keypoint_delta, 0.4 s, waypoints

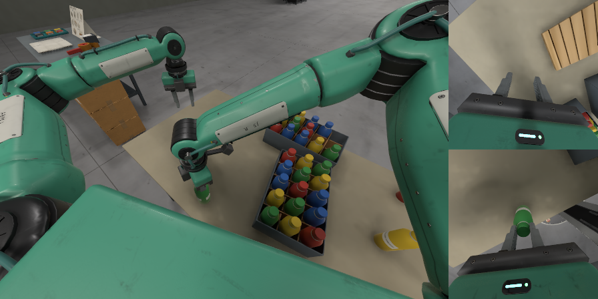R -77 449 215, -1 100 -1, 48 -1 -88, 28. L -159 363 526, 0 100 0, 98 0 17, 48. Base. Head 18 51. Camera 589, 0 78 62, 100 0 0

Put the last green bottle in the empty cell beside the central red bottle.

R531424515513500477487500526 L500500499500499501500499502 B500500500 E499500
